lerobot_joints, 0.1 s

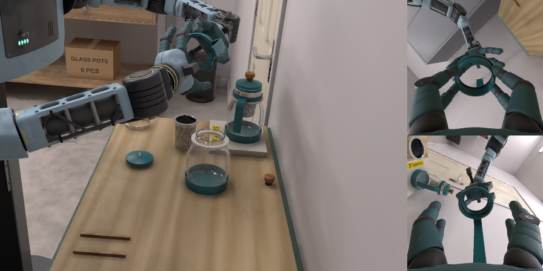R joints 53 41 -51 95 142 -50 -95, 501 0 1181, 0 100 0, -38 0 92, 112, tips 19 -66 131, 19 66 131, -19 66 131, -19 -66 131. L joints 76 58 -83 95 -5 53 44, 499 74 1182, 0 -100 -1, 66 1 -75, 52, tips 19 34 130, 19 -35 131, -19 -35 131, -19 35 131. Torso joints 756. Base. Camera 791 -871 1474, -24 86 -46, 95 31 7
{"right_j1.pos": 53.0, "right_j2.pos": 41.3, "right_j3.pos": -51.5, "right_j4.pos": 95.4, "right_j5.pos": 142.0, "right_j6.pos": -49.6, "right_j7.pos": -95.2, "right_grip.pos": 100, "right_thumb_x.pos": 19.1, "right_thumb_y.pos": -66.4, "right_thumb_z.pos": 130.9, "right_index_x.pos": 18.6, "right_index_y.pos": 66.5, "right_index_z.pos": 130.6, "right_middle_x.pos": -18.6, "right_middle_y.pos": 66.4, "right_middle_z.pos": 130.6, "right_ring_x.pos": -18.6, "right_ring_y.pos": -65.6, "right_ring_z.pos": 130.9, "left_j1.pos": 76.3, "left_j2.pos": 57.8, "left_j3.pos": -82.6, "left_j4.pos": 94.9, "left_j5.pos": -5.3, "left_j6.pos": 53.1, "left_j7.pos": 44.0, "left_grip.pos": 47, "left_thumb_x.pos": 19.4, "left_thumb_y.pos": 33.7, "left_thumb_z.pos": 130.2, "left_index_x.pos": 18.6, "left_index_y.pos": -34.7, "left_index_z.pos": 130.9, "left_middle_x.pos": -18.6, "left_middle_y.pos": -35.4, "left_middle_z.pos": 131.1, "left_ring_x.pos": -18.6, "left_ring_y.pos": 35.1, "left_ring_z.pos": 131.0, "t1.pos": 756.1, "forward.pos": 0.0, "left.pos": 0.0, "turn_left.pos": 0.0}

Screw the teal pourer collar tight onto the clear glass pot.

{"right_j1.pos": 48.6, "right_j2.pos": 44.9, "right_j3.pos": -46.4, "right_j4.pos": 93.6, "right_j5.pos": 141.1, "right_j6.pos": -56.6, "right_j7.pos": -102.8, "right_grip.pos": 100, "right_thumb_x.pos": 19.1, "right_thumb_y.pos": -66.8, "right_thumb_z.pos": 130.8, "right_index_x.pos": 18.6, "right_index_y.pos": 66.6, "right_index_z.pos": 130.5, "right_middle_x.pos": -18.6, "right_middle_y.pos": 67.1, "right_middle_z.pos": 130.4, "right_ring_x.pos": -18.6, "right_ring_y.pos": -66.2, "right_ring_z.pos": 130.9, "left_j1.pos": 81.5, "left_j2.pos": 59.6, "left_j3.pos": -86.2, "left_j4.pos": 91.5, "left_j5.pos": -10.9, "left_j6.pos": 57.9, "left_j7.pos": 54.2, "left_grip.pos": 33, "left_thumb_x.pos": 18.4, "left_thumb_y.pos": -2.2, "left_thumb_z.pos": 116.3, "left_index_x.pos": 18.6, "left_index_y.pos": 19.3, "left_index_z.pos": 101.0, "left_middle_x.pos": -18.6, "left_middle_y.pos": 19.7, "left_middle_z.pos": 101.2, "left_ring_x.pos": -18.6, "left_ring_y.pos": -20.2, "left_ring_z.pos": 101.2, "t1.pos": 755.8, "forward.pos": 0.0, "left.pos": -0.1, "turn_left.pos": 0.0}
